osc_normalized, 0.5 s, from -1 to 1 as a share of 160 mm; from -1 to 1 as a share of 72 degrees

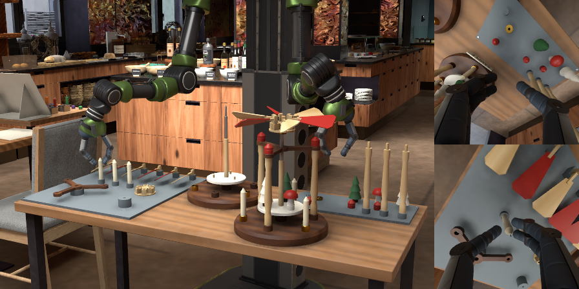R 571 -276 80, -11 8 -99, -80 58 13, 17, tips 0 -17 144, 12 16 146, -12 17 146. L 367 495 175, 14 1 -99, -68 72 -9, 32, tips 0 25 145, 12 -24 146, -12 -24 146. Base. Camera 1865 1200 539, -78 -59 -21, -60 80 -1

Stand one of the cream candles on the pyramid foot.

[0.000, -0.003, -0.032, 0.004, -0.003, -0.002, 0.85, 0.000, 0.034, 0.000, 0.000, -0.029, 0.001, 0.000, -0.038, -0.003, 0.000, 0.000, 0.000, 0.000, 0.000, 0.000, 0.49, 0.000, 0.000, 0.000, 0.000, 0.000, 0.000, 0.000, 0.000, 0.000, 0.000, 0.000, 0.000]
